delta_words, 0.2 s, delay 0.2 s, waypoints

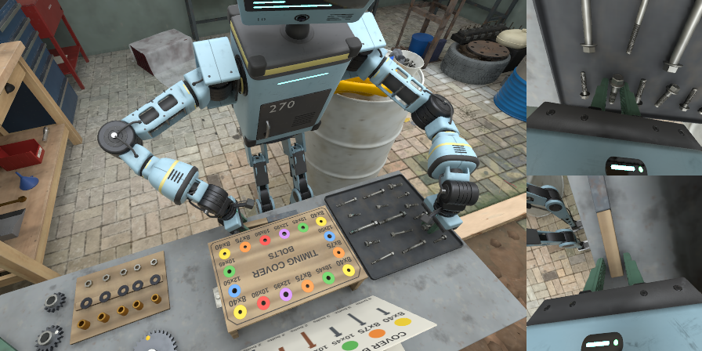R -84 820 458, 37 92 10, 27 0 -96, 33. L 555 821 445, 6 100 3, -25 -1 97, 22. Base. Camera 838, -2 77 64, 100 2 0

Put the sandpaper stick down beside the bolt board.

R left 1 up 13 near 2 tipaway 0 L left 1 up 11 near 1 tipaway 0 open 1 B500500500
